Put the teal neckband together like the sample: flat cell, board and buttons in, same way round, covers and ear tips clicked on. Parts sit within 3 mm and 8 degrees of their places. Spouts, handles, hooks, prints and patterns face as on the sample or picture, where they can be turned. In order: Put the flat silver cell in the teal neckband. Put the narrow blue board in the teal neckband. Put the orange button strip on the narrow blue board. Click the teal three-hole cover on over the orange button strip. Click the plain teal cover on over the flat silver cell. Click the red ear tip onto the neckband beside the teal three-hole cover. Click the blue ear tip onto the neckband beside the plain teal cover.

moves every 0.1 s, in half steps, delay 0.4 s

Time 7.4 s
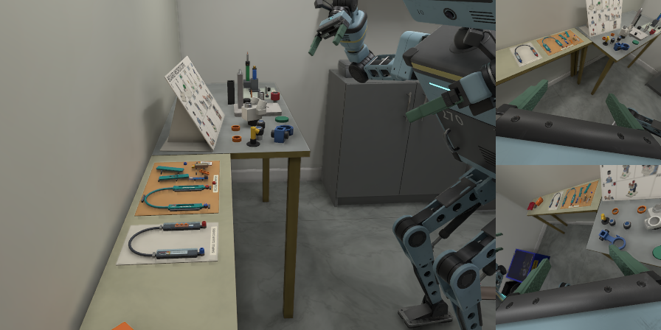C523 R560550607458565436446538575110e614577673 L585558450436559550566510574110e662585397

hold
B503501500
B510505500
B520510500
B531515500
B540520501
B547523501
B553526500
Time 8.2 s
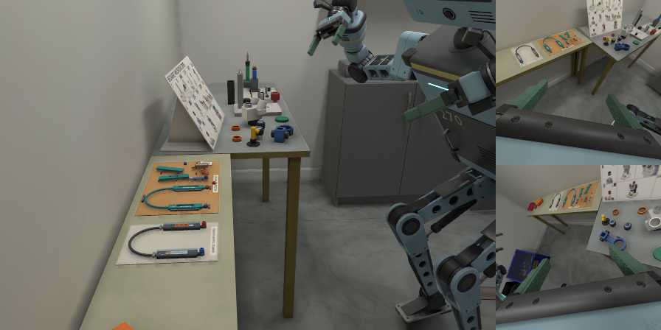C523 R558550606458564436445538575110e613577672 L583558449436559549566510574110e661585395

B557528500
B559529501
B559529501
B558528500
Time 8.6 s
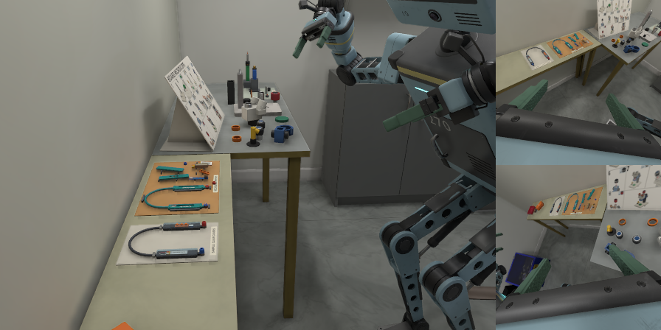C523 R542550592458564436445538574110e599577660 L568558435436559549566510574110e648585384

B555527500
B550524500
B543521501
B535517501
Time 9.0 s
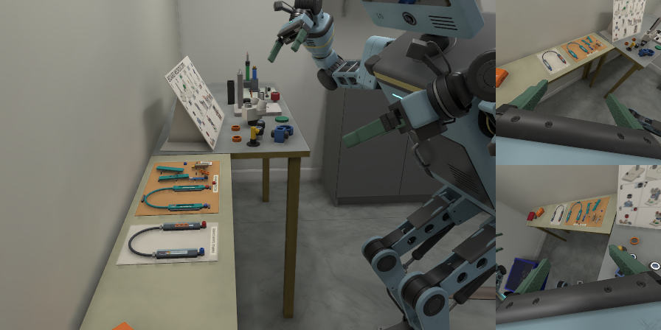C523 R520550573458565436445538574110e578577641 L546558416436559549566510574110e627584365

B526513500
B517508500
hold
hold
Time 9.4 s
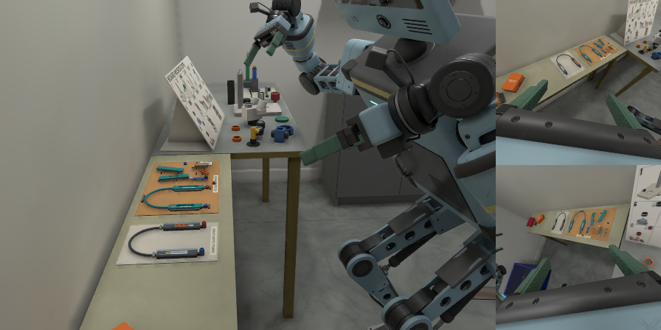C523 R503550557459565436445538574110e559577625 L528558400436559549566510574110e608585349

hold
hold
hold
hold
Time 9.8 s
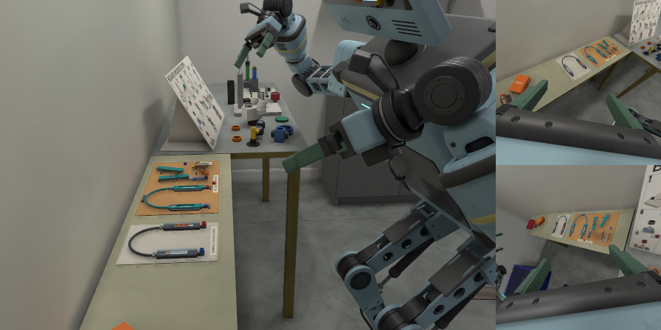C523 R497550553459565436445538574110e552577619 L523558396436559549566510574110e602585343

hold
hold
hold
R498500499499502497500
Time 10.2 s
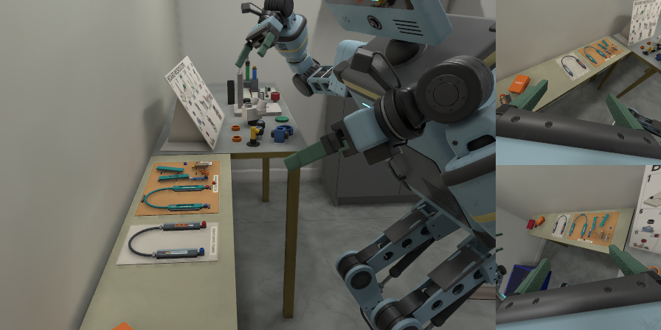C523 R498550553458565436445538574110e553577620 L524558396436559549566510574110e602585343

R498502499498504495500
R497502497496504494500
R497502497495506491500
R495504496494508489500e493504497
R493506495492510488500
R494506493491512486500
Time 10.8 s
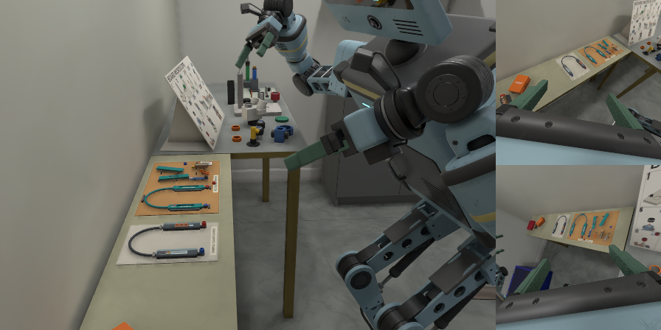C523 R498550553459565436447541575110e553576620 L524558396436559549566510574110e602585343

R494506493490512481500e494500498
R492506493488514480500e490502494
R488506491487516478500e491502496
R489508489488518476500e491500496
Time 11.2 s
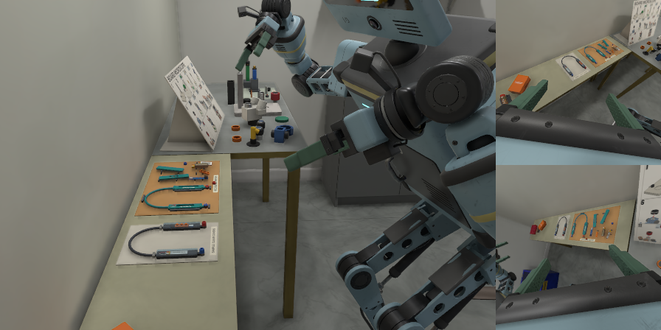C523 R497551552460565435456549575110e552577619 L524558396436559549566510574110e602585343

R489508489486520475500e493502497
R489510489485520473500e494502498
R488512487484522470500e493502497
R488512487485524468500e488500493
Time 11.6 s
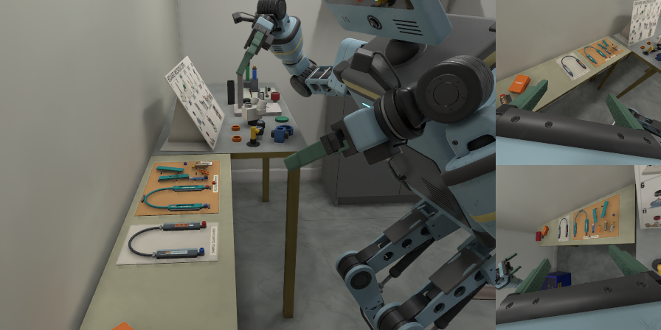C523 R495553550463565434473561575110e550577618 L524558396436559549566510575110e602585343

R488512487485524466500e486502492
R486512486484526464500e489500496
R485514483484528464500e489498496
R485516483485530462500e491500496
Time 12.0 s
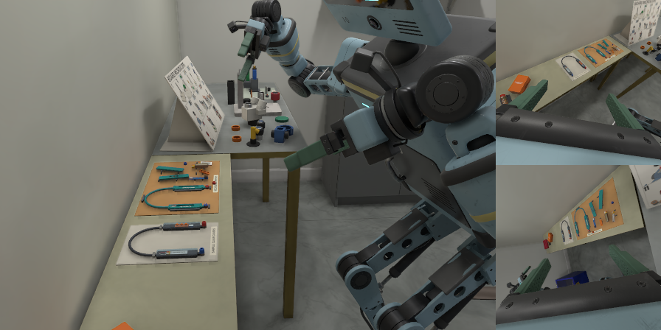C523 R492555547466565432500572569110e548577618 L524558396436559549566510574110e602585343

R485516483484530459500e488500493
R486516481485530457500e484500491
R486518481485532457500e486498492
R486518481485534455500e486498492
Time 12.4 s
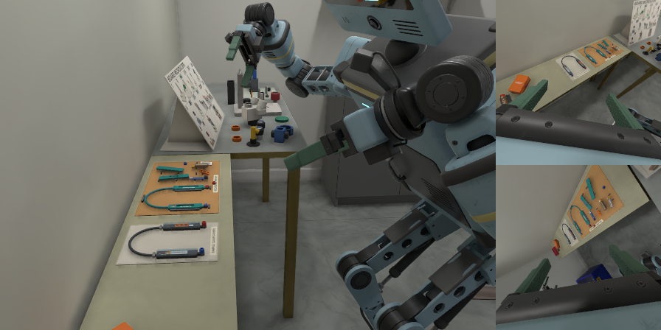C523 R489558544470566431533575558110e546577617 L524558396436559549566510574110e602585343

R486520481488536454500e484496491
R484520481488538454500e484496491
R484522481489538452500e489496496
R484522481488538450500
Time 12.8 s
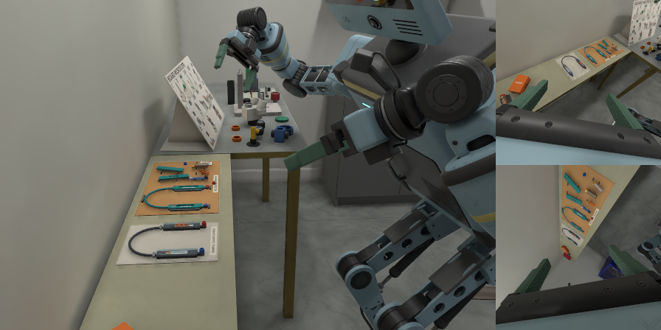C523 R486562540476567430567564537110e543577615 L524558396436559549566510575110e602585343

R486522481490540451500
R487524480491542451500e486494492
R486524481491542451500e491490496
R485524483491542451500e491490496
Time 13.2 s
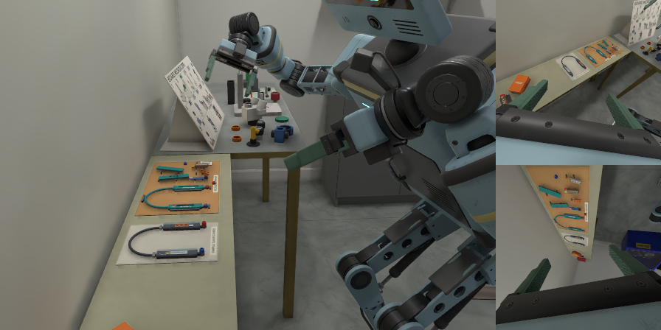C523 R483566535480569430593537510110e540576614 L524558396436559549566510575110e602585343

R487526484494544450500e488492493
R488526482496544451500e486494492
R487528484496546451500e488492493
R486528486498546452500e488492493
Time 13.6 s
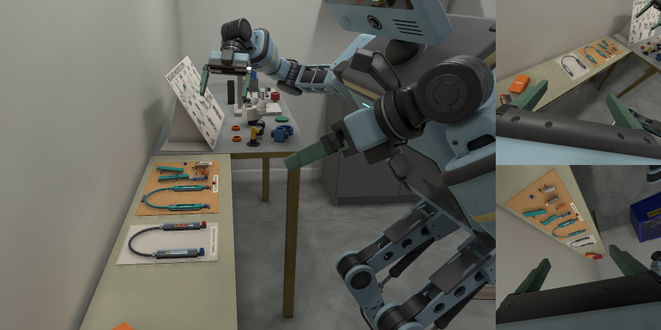C523 R480572531485571431598500478110e537575612 L524558396436559549566510575110e602584343

R488526487497546454500e488490493
R488528487499548454500e488490493
R489530489499548454500e490490494
R488528491501548455500e493488497
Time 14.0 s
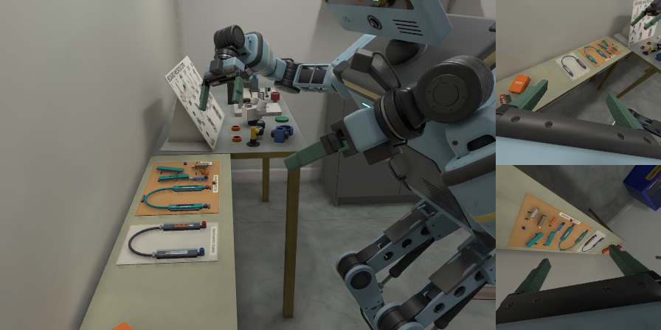C523 R477578528489574434578466448110e534573610 L524558396436559549566510575110e602585343

R490528494500548457500e490488494
R490528494501548460500e491490494
R489530496501548460500e491490494
R490528498503548460500e491488494
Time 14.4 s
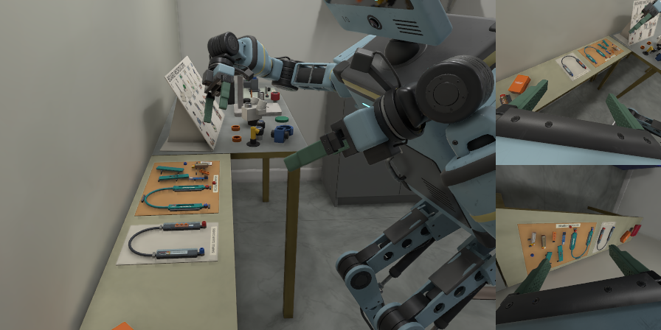C523 R475584525492577437540444427110e531571609 L524558396436559549566510575110e602584343

R489526500504546463500e491488494
R491526501503546465500e491488494
R490526503503546467500e496490499
R490526503504546469500e496486499
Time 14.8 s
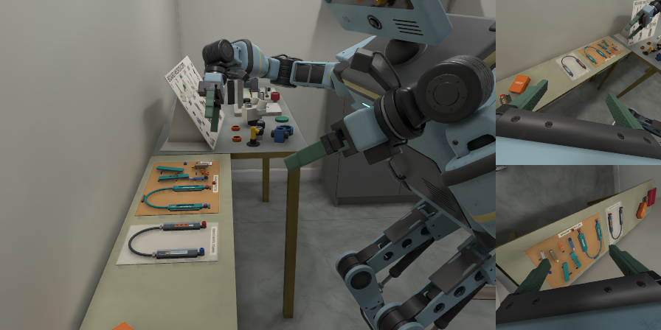C523 R472590524494580441493440420110e529569608 L524558396436559549566510575110e602584343

R491524505506544470500e493490495
R493524506505544472500e495494496
R491522507504542474500e498490499
R493522508505540476500e496484499
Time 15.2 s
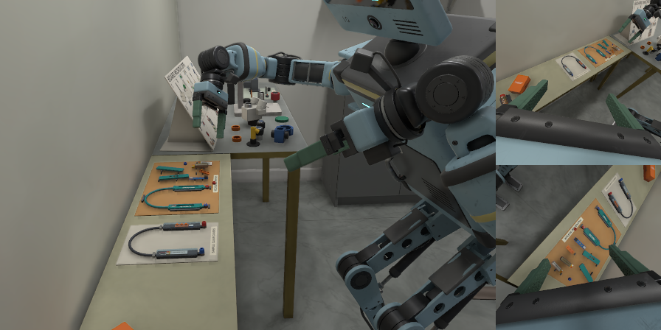C523 R470596524496583445452450428110e528566607 L524558396436559549566510574110e602585343

R493520508505538476500e498490499
R493518508504538478500e495492496
R494518510504536480500e500494500
R494518510505534483500e500494500
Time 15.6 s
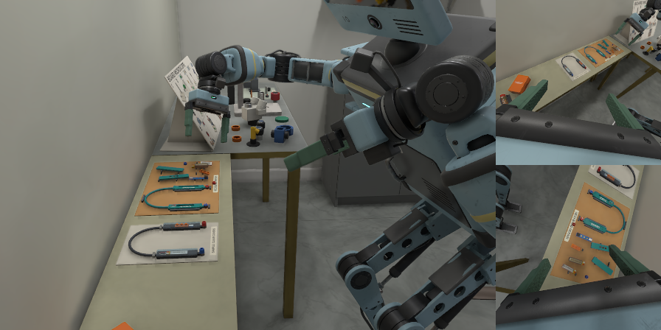C523 R469601525496586450422466447110e527564606 L524558396436559549566510575110e602584343

R494516510504532484500e500490500
R494514509503528486500e498490499
R494512509503526486500e498492499
R496512509503524488500e500494500
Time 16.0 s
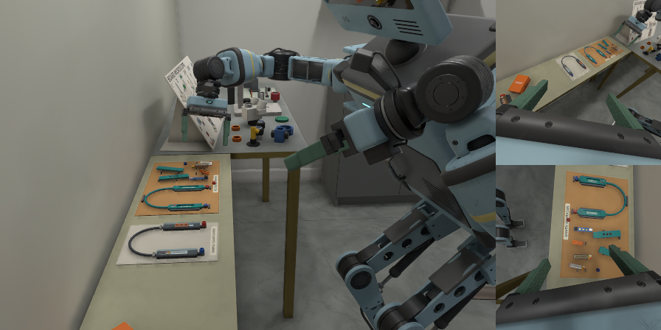C523 R467605527496589454406481470110e526562605 L524558396436559549566510575110e602584343

R497510507502522490500e500494500
R497510507504520491500e500496500
R498508506503516493500e500496500
R496504505502514494500
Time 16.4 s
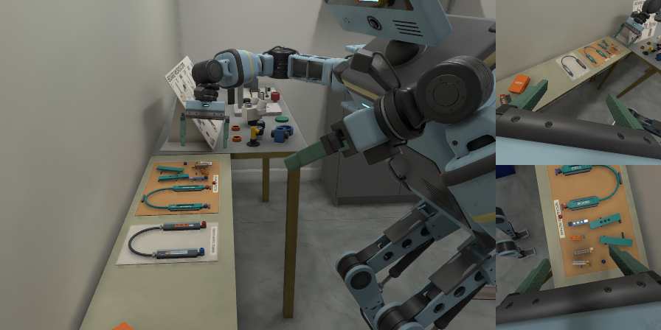C523 R466608529496590457401492491110e526560605 L524558396436559549566510574110e602585343

R498504506501512496500
R499504504501508496500
R499504502
R499502502501502498500
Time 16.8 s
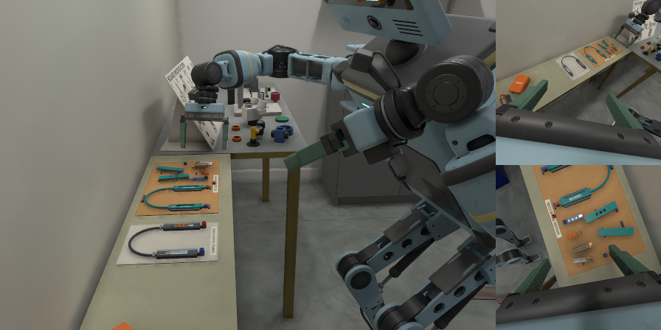C523 R465610531496591459400498505110e525559605 L524558396436559549566510575110e602585343

hold
R500500500
hold
hold
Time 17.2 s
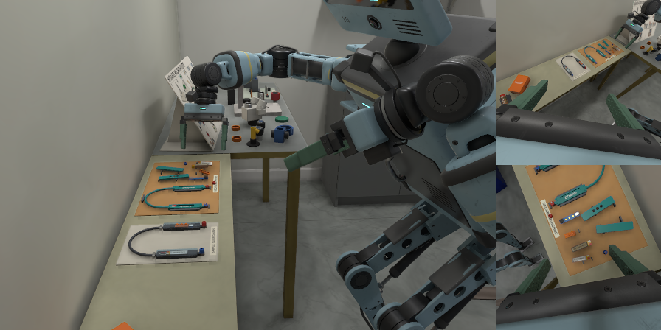C523 R465611531496592460400500510110e525559605 L524558396436559549566510575110e602585343

R501508498500500500460
R501516498502498501460
R501520498502498501460
R501520498501498503460
R501520498
R500520500502500501500
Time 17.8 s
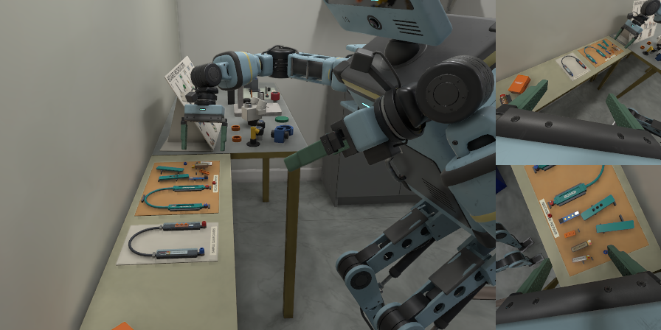C523 R465612531496592461401500510098e525559605 L524558396436559549566510574110e602585343

R500512500
hold
hold
R500510500503500499500
